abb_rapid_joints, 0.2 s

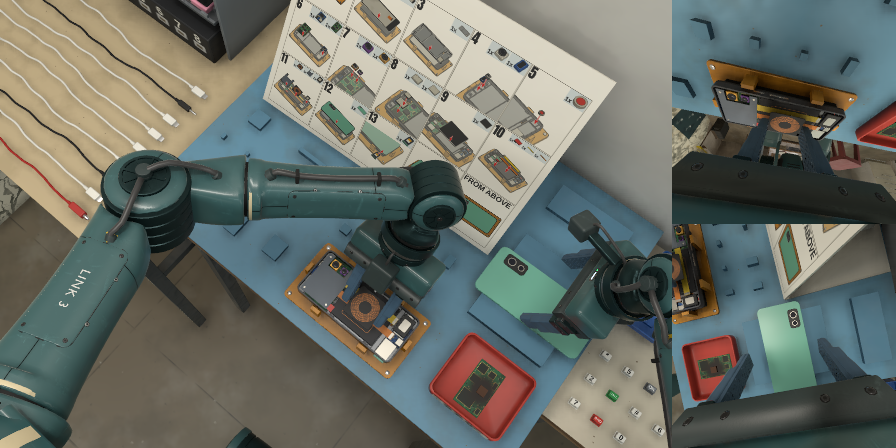R joints 74 17 -75 57 -92 78 -54, 592 -58 75, 1 34 -94, 100 0 1, 90. L joints 73 24 -85 74 99 -103 51, 431 119 50, -50 0 -87, -1 -100 0, 43. Torso joints 376. Base. Camera 260 39 861, 27 21 -94, 63 -78 1
T_ROB_R: MoveAbsJ [74.5,16.7,-75.1,56.7,-92.2,77.9,-53.5], vmax, fine, tool0;
T_ROB_R: g_MoveTo 90.5;
T_ROB_L: MoveAbsJ [73.0,23.7,-85.1,73.9,98.6,-103.0,51.1], vmax, fine, tool0;
T_ROB_L: g_MoveTo 43.1;
Set_torso [376.3];
Set_base [0.0,0.0,0.0];

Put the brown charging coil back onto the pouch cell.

T_ROB_L: MoveAbsJ [72.4,23.7,-85.1,73.5,98.5,-102.7,50.5], vmax, fine, tool0;
T_ROB_L: g_MoveTo 38.4;
Set_base [0.0,-0.1,0.0];
